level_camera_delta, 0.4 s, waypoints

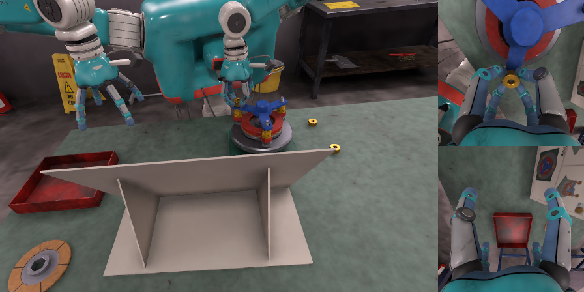R -266 266 465, 0 100 1, -67 1 -74, 126, tips 0 -73 123, 72 0 123, 0 72 123, -72 0 123. L 25 347 608, 1 100 0, 50 0 -87, 23, tips 0 19 123, 18 0 123, 0 -17 123, -18 0 122. Base. Camera 490, -6 64 76, 100 9 0

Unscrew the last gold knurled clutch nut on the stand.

R500500500 L501500498500413499486t500491495i485500493m500514493r514500493 B500500500
